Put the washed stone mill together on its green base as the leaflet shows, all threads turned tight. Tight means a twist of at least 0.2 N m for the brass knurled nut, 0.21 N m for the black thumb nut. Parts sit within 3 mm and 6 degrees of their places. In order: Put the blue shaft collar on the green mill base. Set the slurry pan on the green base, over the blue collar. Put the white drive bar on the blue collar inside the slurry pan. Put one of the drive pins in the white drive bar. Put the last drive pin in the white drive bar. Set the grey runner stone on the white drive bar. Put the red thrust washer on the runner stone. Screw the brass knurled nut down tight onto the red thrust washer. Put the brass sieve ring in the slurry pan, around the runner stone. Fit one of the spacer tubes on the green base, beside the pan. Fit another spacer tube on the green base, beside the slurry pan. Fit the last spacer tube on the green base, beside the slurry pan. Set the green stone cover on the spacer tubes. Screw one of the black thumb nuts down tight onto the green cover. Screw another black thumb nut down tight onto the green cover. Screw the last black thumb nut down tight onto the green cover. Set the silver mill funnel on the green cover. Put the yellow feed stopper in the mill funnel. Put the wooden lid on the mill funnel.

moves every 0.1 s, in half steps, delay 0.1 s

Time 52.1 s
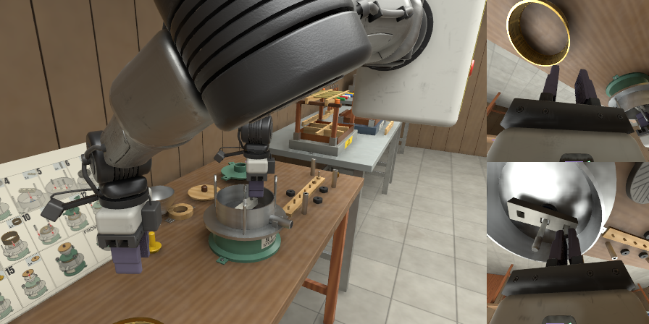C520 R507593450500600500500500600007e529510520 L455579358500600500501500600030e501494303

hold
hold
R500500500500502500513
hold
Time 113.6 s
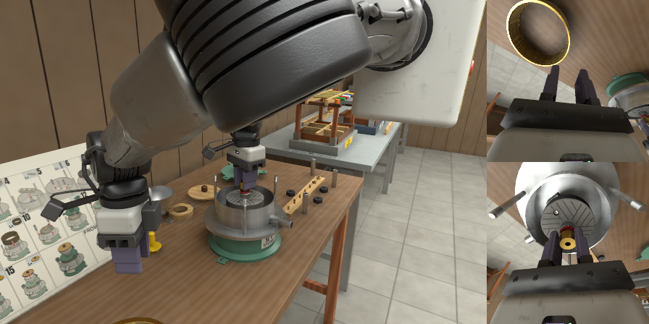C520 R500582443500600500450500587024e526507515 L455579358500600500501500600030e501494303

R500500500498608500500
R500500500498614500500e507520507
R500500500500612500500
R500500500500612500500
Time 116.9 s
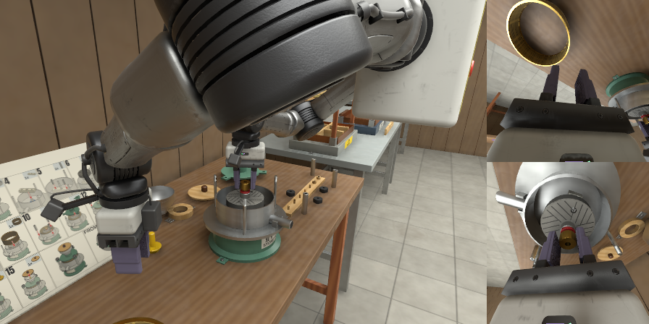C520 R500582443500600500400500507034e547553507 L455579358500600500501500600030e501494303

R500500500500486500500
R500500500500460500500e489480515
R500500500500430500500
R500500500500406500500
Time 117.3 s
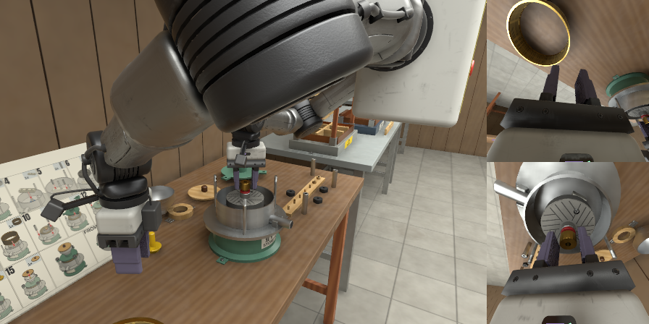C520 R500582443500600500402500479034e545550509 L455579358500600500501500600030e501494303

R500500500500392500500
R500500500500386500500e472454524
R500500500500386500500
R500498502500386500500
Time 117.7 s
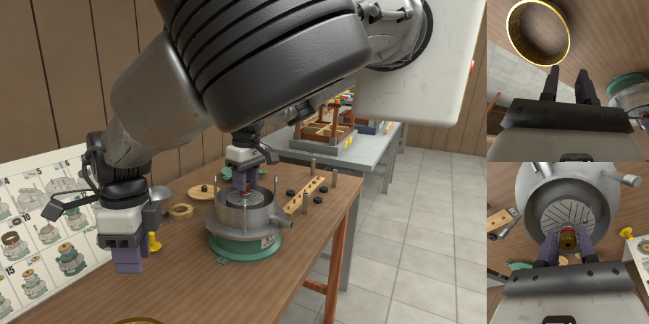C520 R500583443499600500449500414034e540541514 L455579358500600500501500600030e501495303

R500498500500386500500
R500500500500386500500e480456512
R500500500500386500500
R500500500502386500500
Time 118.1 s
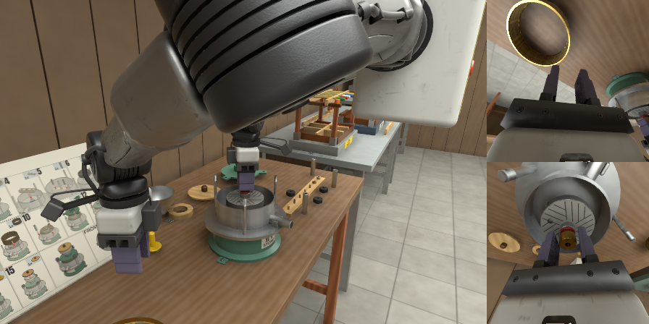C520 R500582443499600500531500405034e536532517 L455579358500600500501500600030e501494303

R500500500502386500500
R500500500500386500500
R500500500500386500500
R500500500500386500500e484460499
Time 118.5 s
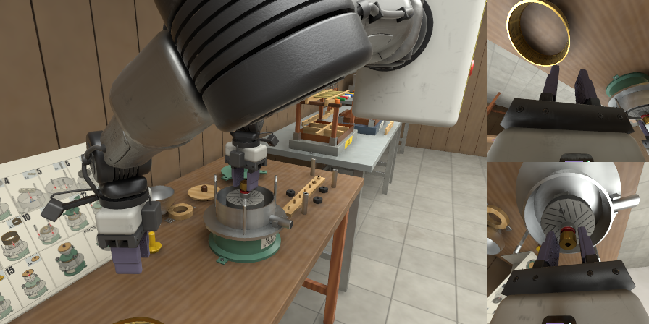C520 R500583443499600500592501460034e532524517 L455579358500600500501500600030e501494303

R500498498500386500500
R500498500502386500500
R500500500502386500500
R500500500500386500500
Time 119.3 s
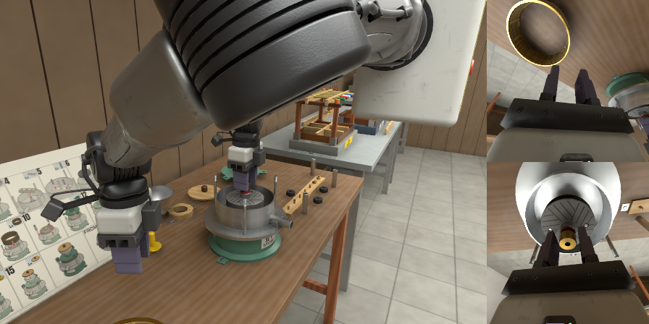C520 R500582443500600500531500595034e528512516 L455579358500600500501500600030e501494303

R500500500500444500466
R500498500500476500500
R500500500500494500500
R500500500
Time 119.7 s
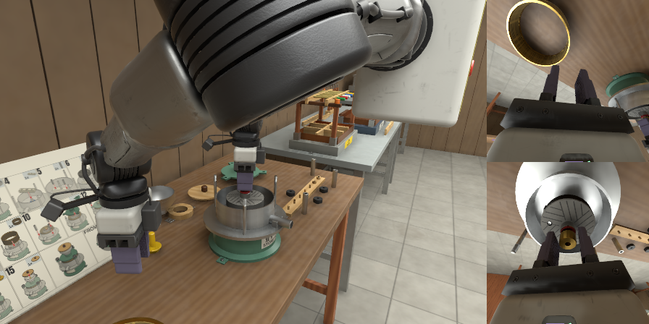C520 R500582443500600500506500600030e527509515 L455579358500600500501500600030e501494303

hold
hold
R500500500500516500500
R500500500500542500500
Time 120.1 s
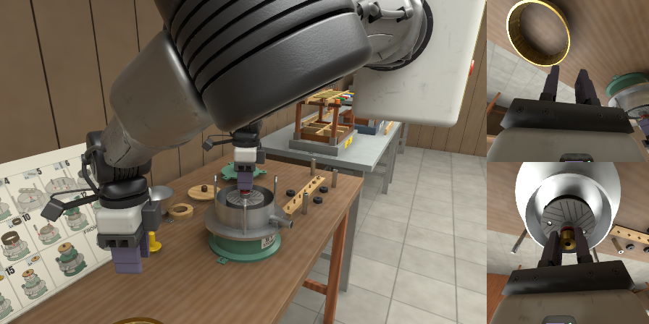C520 R500582443500600500510500599024e527510515 L455579358500600500501500600030e501494303

R500500500500570500500
R500500500500594500500
R500500500500608500500
R500500500500614500500
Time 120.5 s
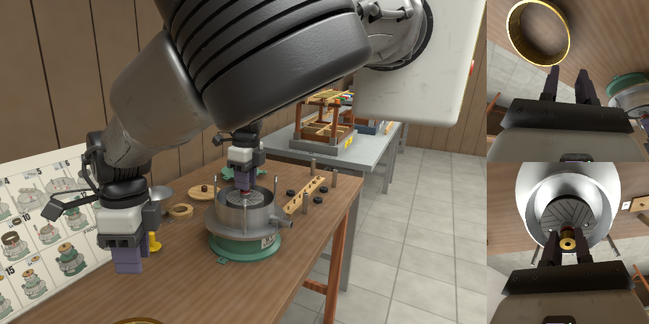C520 R500583443500600500568500573024e528514516 L455579358500600500501500600030e501494303

R500500500500614500500e509524504
R500500500498614500500
R500500500498614500500
R500500500498614500500
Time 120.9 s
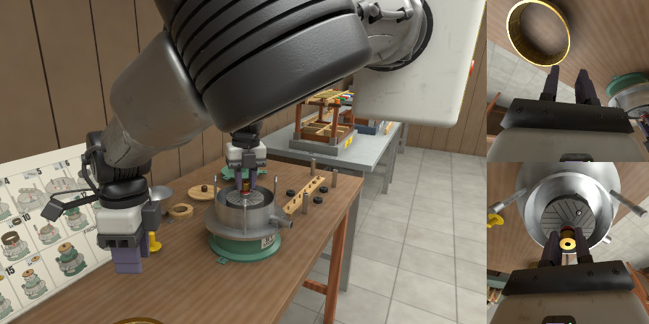C520 R500583443500600500600500498024e531521517 L455579358500600500501500600030e501494303

R500500500498614500500
R500500500498614500500e515532501
R500500500498614500500
R502500500498614500500
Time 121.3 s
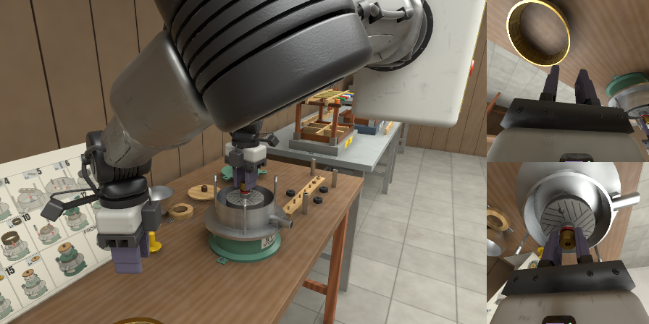C520 R500583443500600500565500424024e534528517 L455579358500600500501500600030e501494303

R502500500500616500500
R502500500500616500500e517536494
R502500500500614500500
R502500500500614500500
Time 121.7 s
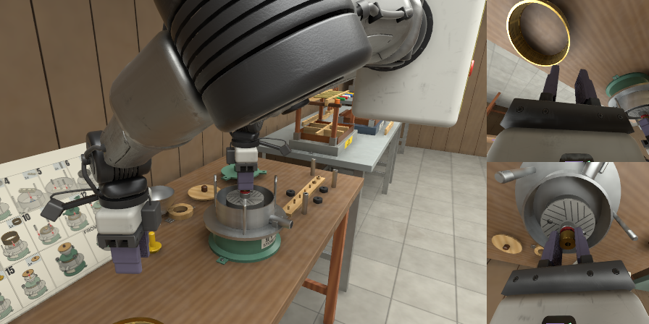C520 R500583443500600500486500401024e537536515 L455579358500600500501500600030e501494303

R502500500500614502500
R502500500500614502500e522540487
R502500500498614500500
R502500500498614500500
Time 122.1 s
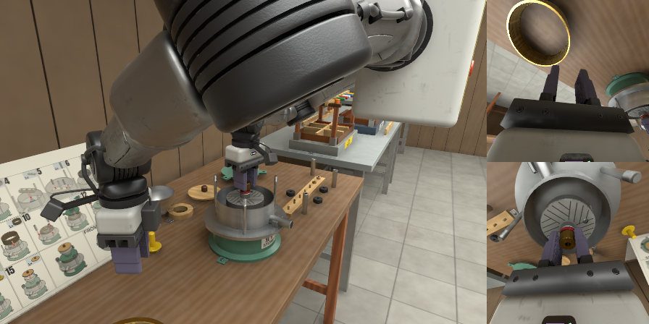C520 R500583443500600500416500445024e542545512 L455579358500600500501500600030e501495303

R502500500498604500500
R502500500498584500500e519528482
R500500500500556500500
R500500500500526500500
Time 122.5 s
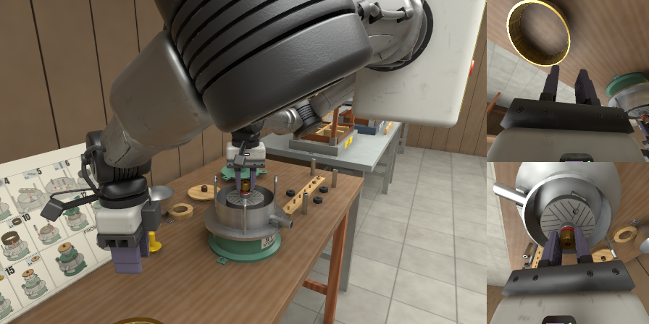C520 R500583443500600500400500504024e547552508 L455579358500600500501500600030e501494303

hold
hold
R500500500500500502510
hold
hold
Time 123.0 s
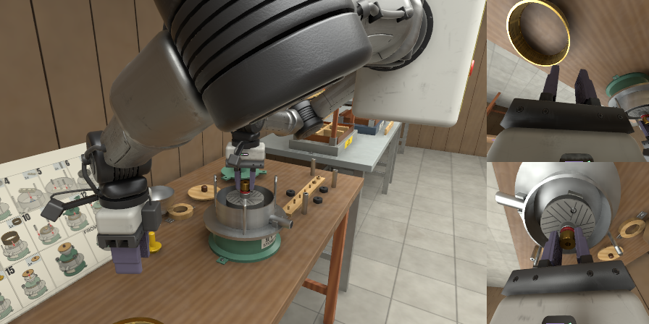C520 R500583443500600500400500507025e547552508 L455579358500600500501500600030e501494303

hold
R502500500500494500500
R500498500500472500500
R500498500500444500500
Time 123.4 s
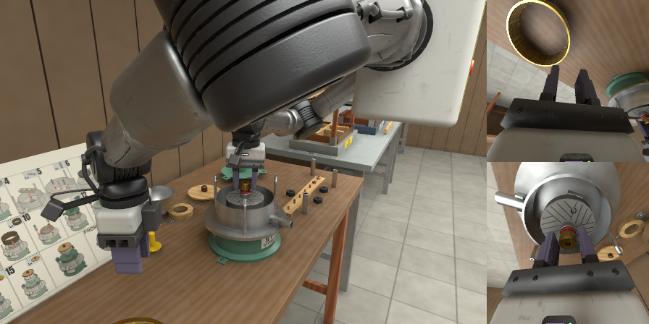C520 R500583443500600500400500503034e546551508 L455579358500600500501500600030e501494303

R498500500500416500500
R500500500500398500500e474458524
R500500500500390500500
R500500502500386500500
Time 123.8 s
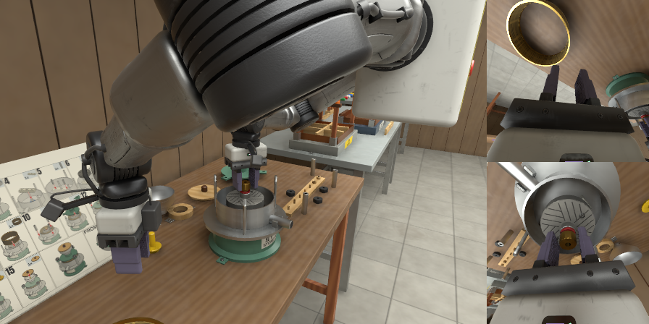C520 R500583443499600500418499442034e541543513 L455579358500600500501500600030e501494303

R500500500500386498500
R500498500502386498500e476454513
R500498500500386500500
R500500500500386500500
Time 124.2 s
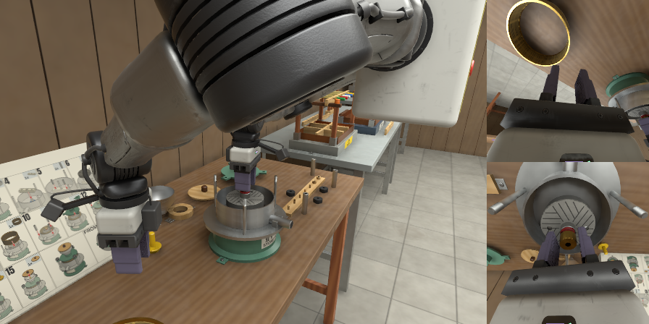C520 R500583443500600500489500401034e537534516 L455579358500600500501500600030e501494303

R500502500500386500500
R500500500500386500500
R500498500500386500500e480458504
R500498500500386500500
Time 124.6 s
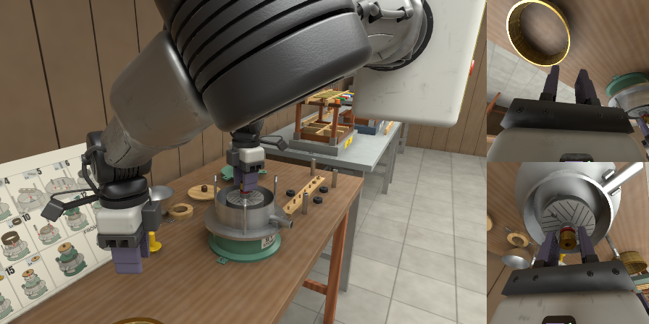C520 R500583443500600500567500426034e533526517 L455579358500600500501500600030e501494303

R500500500500386500500
R500500500500386500500
R500500500502384500500
R500500500502386500500e487466497
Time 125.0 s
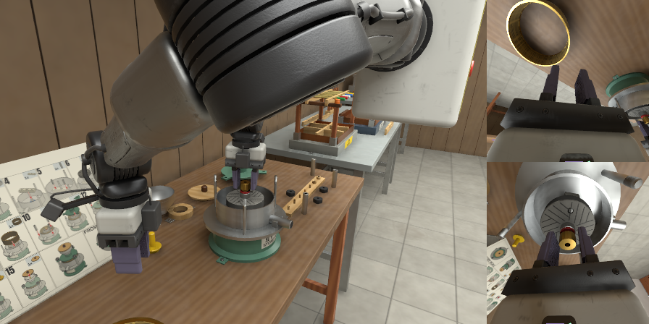C520 R500583443500600500600500501034e530519517 L455579358500600500501500600030e501495303

R500500500500386500500
R500498500500386500500
R500500500500386500500
R500500498500388500500e491472496
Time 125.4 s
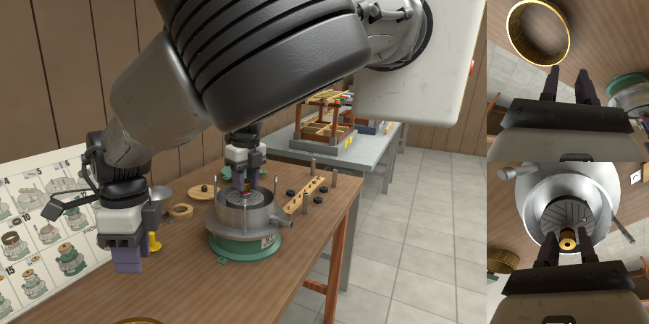C520 R500583443500600500566500575034e528513516 L455579358500600500501500600030e501494303

R500500500500404500500
R500498500500428500466
R500500502500460500500
R500500500
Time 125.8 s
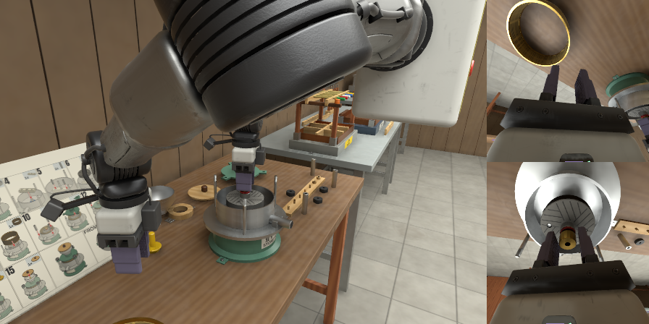C520 R500583443500600500508500600034e527510515 L455579358500600500501500600030e501494303

hold
hold
hold
R500500500500504500500
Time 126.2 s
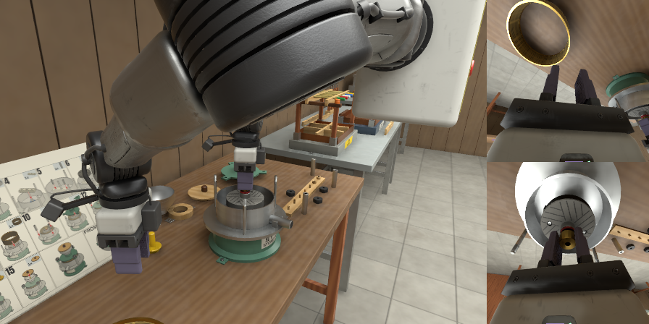C520 R500583443500600500506500600024e527510515 L455579358500600500501500600030e501494303

R500500500500526500500
R500500500500554500500
R500500500500584500500e505514503
R500500500500602500500
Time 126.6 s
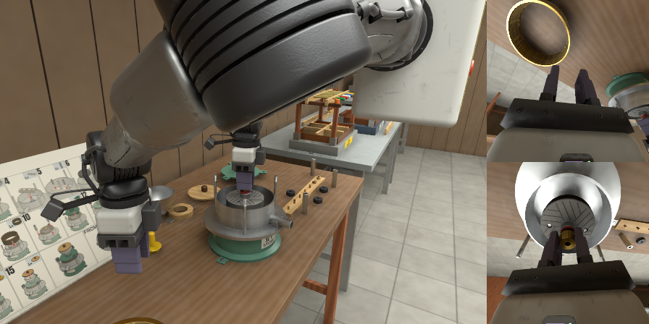C520 R500583443500600500542500591024e527512516 L455579358500600500501500600030e501494303

R500500500500610500500
R500500500500612500500
R500500502500612500500
R500500502498612500500e509522504
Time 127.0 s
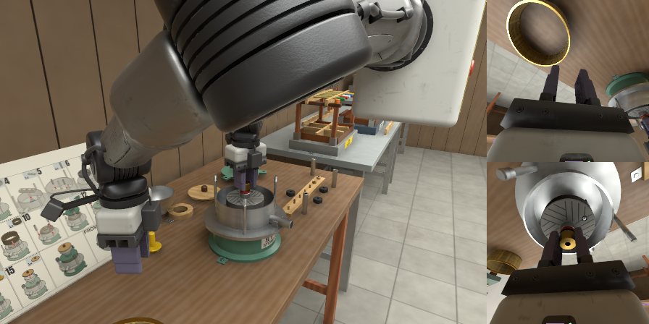C520 R500583443500600500591500540024e530518517 L455579358500600500501500600030e501494303

R500500502498612500500
R500500502498612500500
R500500502500612500500
R500500502500612500500
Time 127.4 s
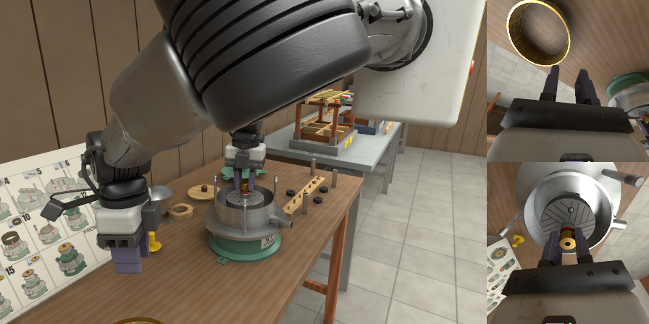C520 R500583443500600500591500460024e532524517 L455579358500600500501500600030e501494303

R502500502500612500500
R502500502498612500500
R502500502498612500500e516534497
R502500500500612500500
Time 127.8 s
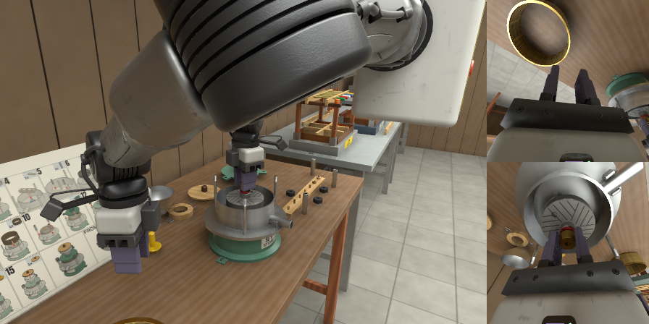C520 R500583443500600500532500405024e536532516 L455579358500600500501500600030e501494303

R502500500500612500500
R502500500500610500500
R502500500500592500500
R502500500500576500500e515524493
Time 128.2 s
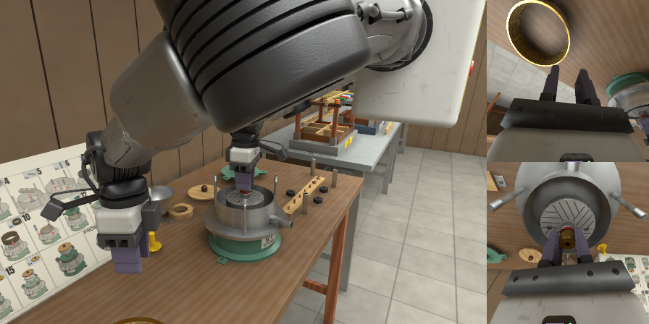C520 R500583443500600500454500411024e540540514 L455579358500600500501500600030e501494303

R502500500500568500500
R502500500500566500500
R502500500498566500500
R502500500498564500500
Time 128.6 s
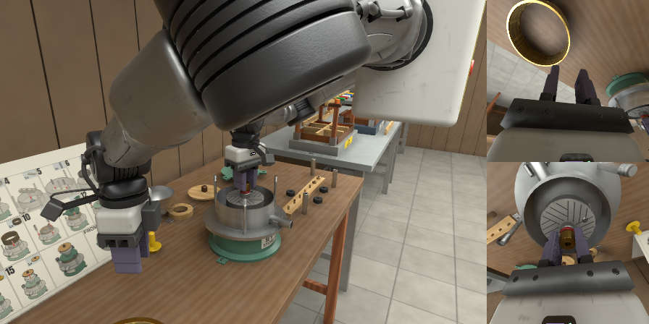C520 R500583443500600500417500444024e543545512 L455579358500600500501500600030e501494303

R502500500500542500500
hold
R500500500500506500500
hold
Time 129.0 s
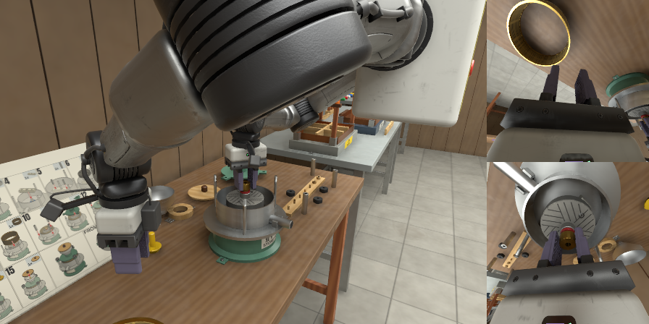C520 R500583443500600500407500464025e544547511 L455579358500600500501500600030e501494303

R500500502500504500510
R500500502500502500509
hold
hold
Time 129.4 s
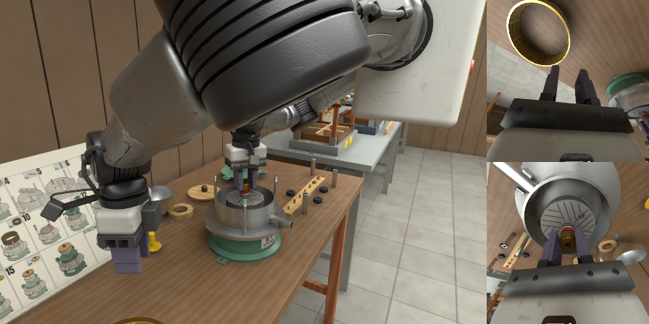C520 R500583443500600500406500465034e544547511 L455579358500600500501500600030e501494303

hold
hold
hold
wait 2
R500484498 L500512500
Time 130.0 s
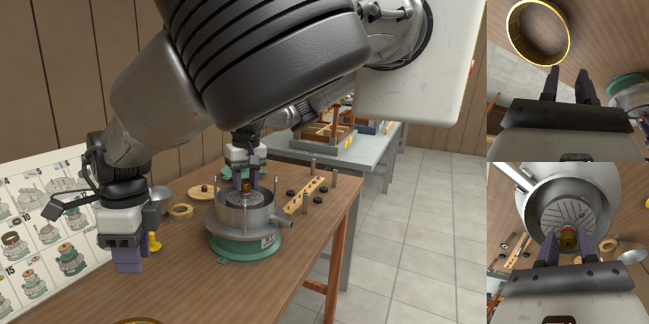C520 R500583443500600500406500465034e544548511 L455579358500600500501500600030e501494303

R500468500500500500503e487482507 L500526500
R503464505500498500500e483470518 L500546500
R511468516500494500500e486464530 L498560500
R528476535500484500500e502470551 L500568500
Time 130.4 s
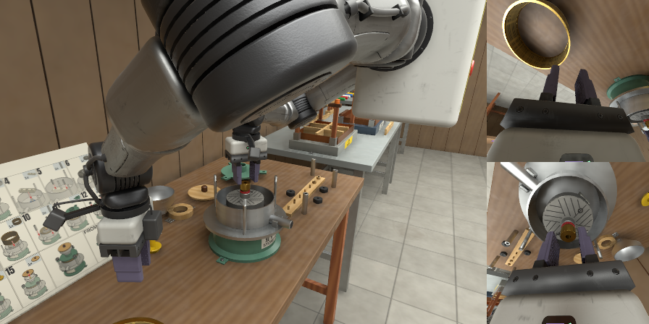C520 R500577444500600500407500464037e541542514 L455586358501600500501500600030e496495306

R542482557500474500500e513464575 L502566500
R554488573500468500500e525458591 L502548502
R558490582500464498500e539466592 L500528502
R562494583500462498500e553476589 L500514500
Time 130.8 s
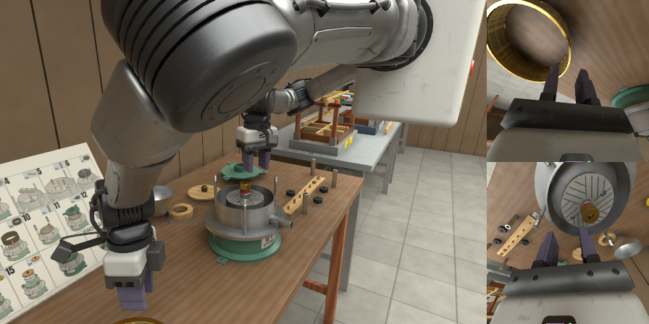C520 R510573456499600500415499447037e547535532 L455598359501600500501500600030e490496311

R564498583500462500500e561478586 L500508498e500508500
R562498583502462500500 L500504500
R561498586502462498500 L502504500
R562500583500462498500
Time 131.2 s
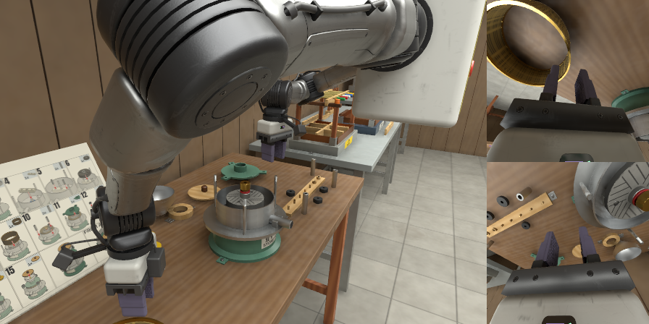C520 R523572474499600500434500425037e561530550 L455600358501600500501500600030e490497311

R562500583500464500500
R562500583500464500500
R560502582502462500500
R560504582502462500500
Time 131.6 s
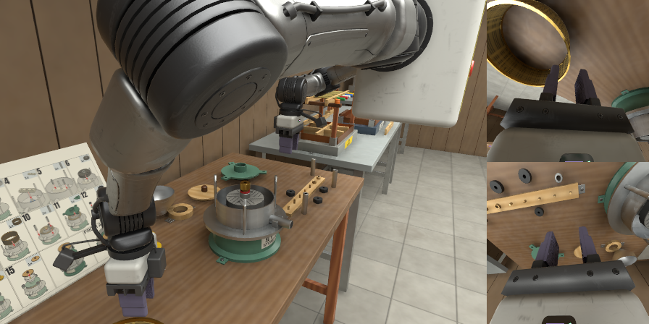C520 R536572492499600500457499410037e581523564 L455600359500600500501500600030e490497311

R560504582500464498500
R562504583500464498500
R562504583500462500500
R562506583500462500500
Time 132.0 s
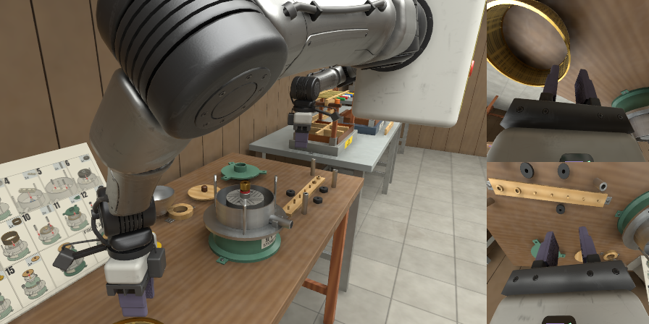C520 R550573510500600500483500401037e606515572 L455600359500600500501500600030e490497311

R560508582502462500500
R560508582502462500500
R560510582500462500500
R559514580500464500500
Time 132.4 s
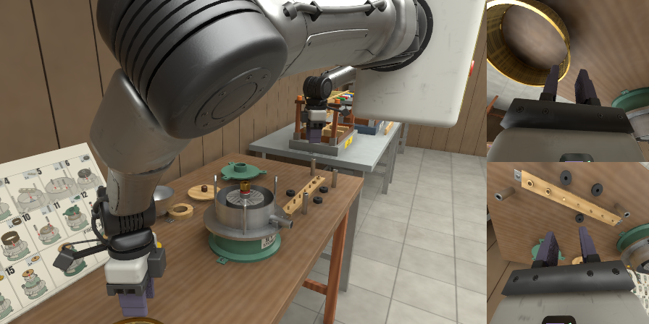C520 R563575528499600500511500401037e630506573 L455600359500600500501500600030e490497311

R556516572502466500500
R540518553502474500500
R523518534500484500500
R509512514
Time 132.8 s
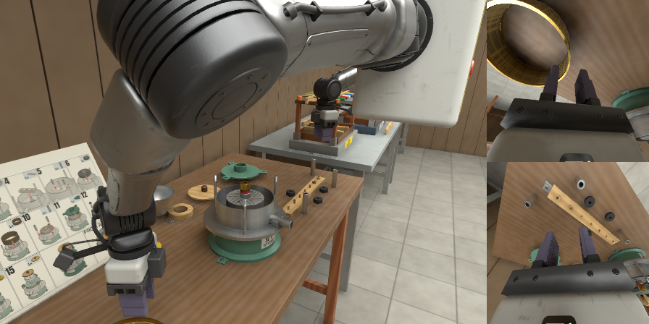C520 R573578541500600500533500405037e643501570 L455600359501600500501500600030e490497311

R503504505
R500500500
hold
hold
hold
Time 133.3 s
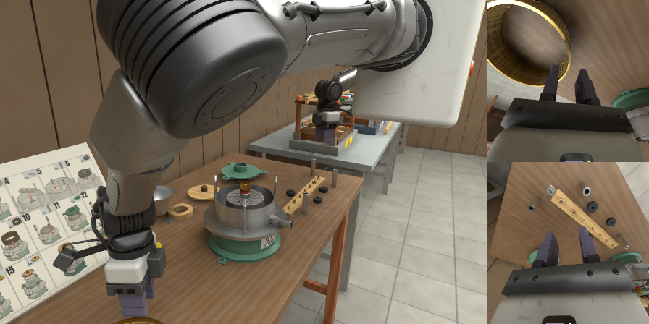C520 R574579542500600500534500406037e644501570 L455600359500600500501500600030e489497311

L500510500
L500522500
L500532502
L500536502500502500470
